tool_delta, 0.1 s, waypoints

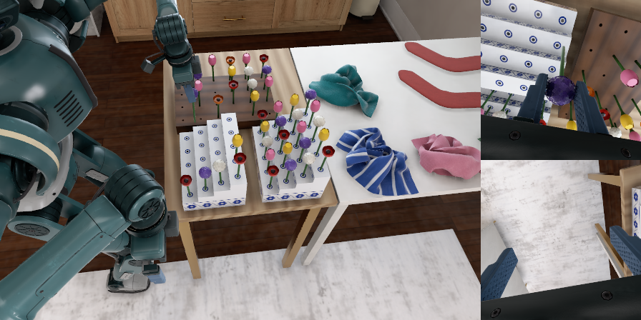R -130 627 223, 0 100 0, -12 0 99, 110. L -114 702 694, 14 99 2, -13 0 99, 32. Base. Camera 945, 3 83 56, 100 -3 0

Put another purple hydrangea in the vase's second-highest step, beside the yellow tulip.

R500500500500500500500 L489471497501500501492 B500500500
